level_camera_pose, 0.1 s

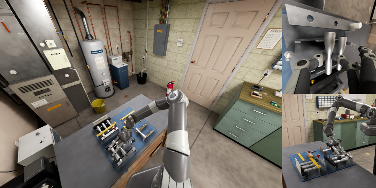R -174 865 368, -36 84 -41, -61 -54 -57, 8, tips 0 -17 174, 30 99 175, 0 15 176, -30 99 175. Base. Camera 924, 0 61 79, 100 0 0
R457716342464584459439446443008t500500500i500500500m500500500r500500500 B500500500

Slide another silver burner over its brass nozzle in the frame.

R455717343464584459439446443000t500524488m500465480
